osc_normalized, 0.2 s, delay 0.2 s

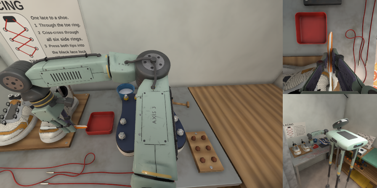R 513 325 91, 4 -18 -98, -99 -14 -1, 11. Base. Head 6 40. Camera 241 8 518, 76 8 -64, 10 -99 0

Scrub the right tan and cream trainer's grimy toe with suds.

[0.017, -0.033, 0.006, -0.042, -0.005, 0.111, 1.00, 0.000, 0.000, 0.000, 0.000, 0.000]
